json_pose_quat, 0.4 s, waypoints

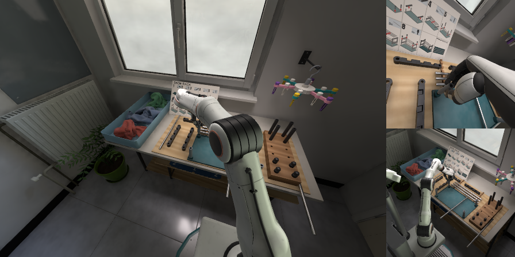R 685 342 141, 0 -1 -100, 84 -54 0, 11, tips 21 50 176, 34 82 177, 9 82 178, -14 60 80, -31 59 72. Base. Camera 21 183 730, 70 21 -68, 29 -96 0
{"arm": {"position": [0.685, 0.342, 0.141], "rotation": [0.004, 0.877, 0.480, -0.005], "gripper": 0.011, "thumb": [0.021, 0.050, 0.176], "index": [0.034, 0.082, 0.177], "middle": [0.009, 0.082, 0.178], "ring": [-0.014, 0.060, 0.080], "little": [-0.031, 0.059, 0.072]}, "base": [0.000, 0.000, 0.000]}

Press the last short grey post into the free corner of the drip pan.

{"arm": {"position": [0.685, 0.340, 0.137], "rotation": [0.001, 0.875, 0.483, -0.005], "gripper": 0.000, "thumb": [0.023, 0.059, 0.174], "index": [0.032, 0.078, 0.176], "middle": [0.009, 0.077, 0.176], "ring": [-0.015, 0.061, 0.079], "little": [-0.030, 0.059, 0.073]}}
